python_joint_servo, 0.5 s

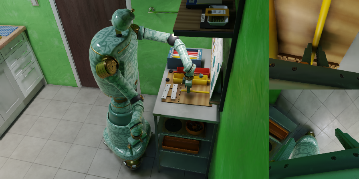R joints 37 -11 67 109 94 139 83, 322 -472 -3, 0 0 -100, -50 -86 0, 110. L joints 85 17 -99 74 107 -89 91, 533 82 41, 1 1 -100, 9 -100 -1, 14. Torso joints 324. Base. Camera 712 -1288 1255, -31 69 -65, 94 33 -10
right.servo_j([0.645, -0.199, 1.162, 1.902, 1.638, 2.424, 1.443])
right.gripper.move(0.110)
left.servo_j([1.478, 0.291, -1.729, 1.290, 1.868, -1.553, 1.588])
left.gripper.move(0.014)
torso.move(0.324)
base.move(0.000, 0.000, 0.000)

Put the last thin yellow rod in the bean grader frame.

left.servo_j([1.588, 0.653, -1.693, 1.717, 1.943, -1.593, 1.634])
left.gripper.move(0.009)
